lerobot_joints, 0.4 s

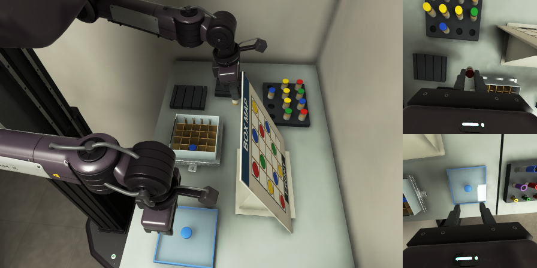R joints -35 -1 1 122 -2 -88 0, 275 -228 142, -1 0 -100, -1 -100 0, 46. L joints -16 5 -15 105 11 -77 4, 398 166 119, 20 0 -98, -1 -100 0, 19. Torso joints 945. Base. Camera 392 -420 708, -11 58 -80, 99 11 -5
{"right_j1.pos": -34.5, "right_j2.pos": -1.2, "right_j3.pos": 1.5, "right_j4.pos": 122.0, "right_j5.pos": -1.7, "right_j6.pos": -87.7, "right_j7.pos": 0.2, "right_grip.pos": 42, "left_j1.pos": -16.1, "left_j2.pos": 5.2, "left_j3.pos": -14.6, "left_j4.pos": 105.4, "left_j5.pos": 10.9, "left_j6.pos": -76.9, "left_j7.pos": 4.2, "left_grip.pos": 18, "t1.pos": 945.0, "forward.pos": 0.0, "left.pos": 0.0, "turn_left.pos": 0.0}

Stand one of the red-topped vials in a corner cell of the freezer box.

{"right_j1.pos": -34.4, "right_j2.pos": -1.1, "right_j3.pos": 1.5, "right_j4.pos": 121.9, "right_j5.pos": -1.7, "right_j6.pos": -87.8, "right_j7.pos": 0.3, "right_grip.pos": 42, "left_j1.pos": -26.3, "left_j2.pos": 16.5, "left_j3.pos": -28.9, "left_j4.pos": 115.0, "left_j5.pos": 21.1, "left_j6.pos": -73.4, "left_j7.pos": 11.7, "left_grip.pos": 13, "t1.pos": 945.0, "forward.pos": -0.2, "left.pos": 0.1, "turn_left.pos": 0.0}
